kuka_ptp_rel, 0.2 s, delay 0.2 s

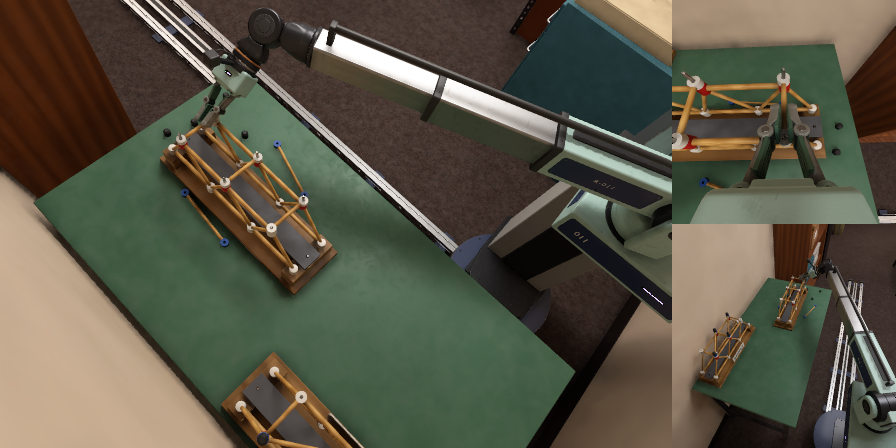R joints 66 93 236 236 51 -72 107, 612 -853 206, 81 -1 -58, -1 -100 1, 7. Torso joints 627. Base. Camera 899 -334 1012, -35 -17 -92, -68 72 12

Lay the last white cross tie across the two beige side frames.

PTP_REL {A1 -0.04, A2 -0.08, A3 0.0, A4 0.0, A5 0.15, A6 0.18, A7 -0.08}
GRIP(29.8)
